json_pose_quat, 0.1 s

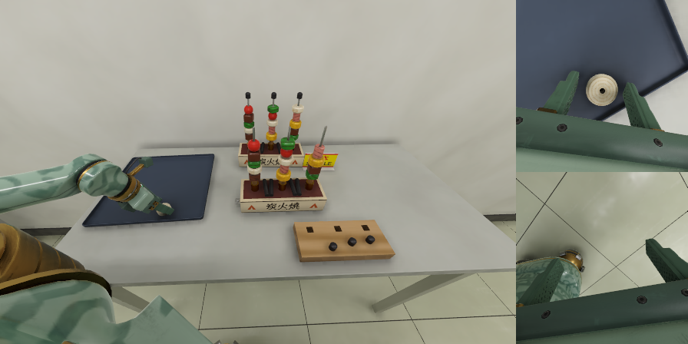R 368 -434 598, 0 0 -100, 0 -100 0, 110. L 325 472 831, 39 -6 -92, -13 -99 1, 60. Base. Head 30 42. Camera 183 42 1276, 64 37 -67, 50 -87 0
{"right": {"position": [0.368, -0.434, 0.598], "rotation": [0.001, 1.000, 0.001, 0.000], "gripper": 0.110}, "left": {"position": [0.325, 0.472, 0.831], "rotation": [0.016, 0.978, -0.064, 0.199], "gripper": 0.060}, "base": [0.000, 0.000, 0.000], "head": [0.521, 0.732]}

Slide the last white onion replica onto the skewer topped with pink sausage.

{"right": {"position": [0.368, -0.434, 0.597]}, "left": {"rotation": [0.016, 0.978, -0.063, 0.198], "gripper": 0.035}}
